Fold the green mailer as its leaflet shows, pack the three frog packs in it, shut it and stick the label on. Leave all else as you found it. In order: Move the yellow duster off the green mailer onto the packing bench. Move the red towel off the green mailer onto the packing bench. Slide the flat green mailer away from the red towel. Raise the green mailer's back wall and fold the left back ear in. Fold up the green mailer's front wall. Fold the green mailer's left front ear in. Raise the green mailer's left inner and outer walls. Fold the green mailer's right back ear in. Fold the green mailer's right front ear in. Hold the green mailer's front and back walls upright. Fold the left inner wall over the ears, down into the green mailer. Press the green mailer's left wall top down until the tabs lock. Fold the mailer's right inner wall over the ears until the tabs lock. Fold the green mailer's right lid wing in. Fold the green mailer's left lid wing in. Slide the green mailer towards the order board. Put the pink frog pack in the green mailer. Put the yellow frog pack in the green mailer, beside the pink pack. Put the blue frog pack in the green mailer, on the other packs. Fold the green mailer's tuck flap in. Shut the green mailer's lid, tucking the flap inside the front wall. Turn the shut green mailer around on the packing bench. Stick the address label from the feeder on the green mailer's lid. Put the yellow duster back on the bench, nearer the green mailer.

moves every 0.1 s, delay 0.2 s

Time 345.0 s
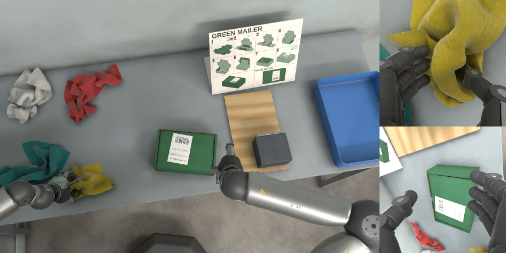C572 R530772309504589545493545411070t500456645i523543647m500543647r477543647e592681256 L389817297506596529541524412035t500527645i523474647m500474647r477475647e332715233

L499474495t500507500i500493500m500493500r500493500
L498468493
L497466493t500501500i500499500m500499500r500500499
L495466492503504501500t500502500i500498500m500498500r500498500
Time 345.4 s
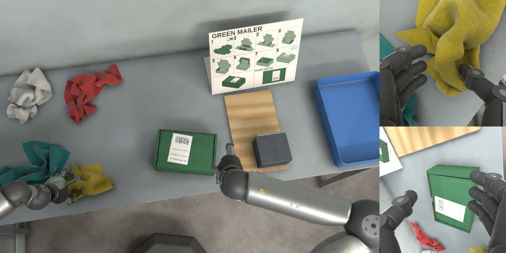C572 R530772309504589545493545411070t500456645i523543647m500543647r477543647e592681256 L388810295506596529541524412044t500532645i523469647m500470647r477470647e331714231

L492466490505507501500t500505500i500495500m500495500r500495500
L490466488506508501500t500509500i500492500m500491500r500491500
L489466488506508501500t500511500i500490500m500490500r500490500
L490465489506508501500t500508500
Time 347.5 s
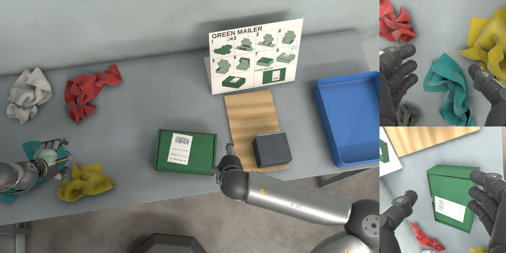C572 R530772309504589545493545411070t500456645i523543647m500543647r477543647e592681256 L391777315508590543521541411069t500544645i523457647m500457647r477457647e332710235

hold
hold
hold
hold
hold
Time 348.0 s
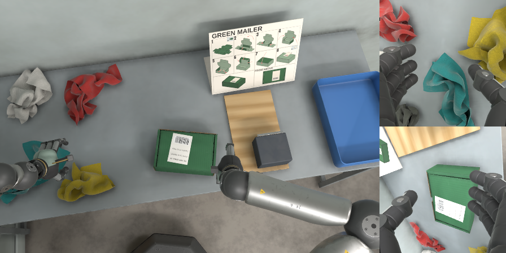C572 R530772309504589545493545411070t500456645i523543647m500543647r477543647e592681256 L391777315508590543521541411069t500544645i523457647m500457647r477457647e332710235

hold
hold
hold
hold
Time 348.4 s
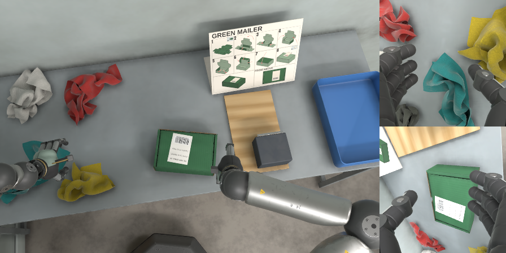C572 R530772309504589545493545411070t500456645i523543647m500543647r477543647e592681256 L391777315508590543521541411069t500544645i523457647m500457647r477457647e332710235

hold
hold
hold
hold
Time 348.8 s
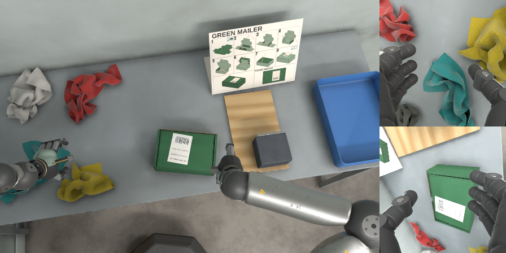C572 R530772309504589545493545411070t500456645i523543647m500543647r477543647e592681256 L391777315508590543521541411069t500544645i523457647m500457647r477457647e332710235

done
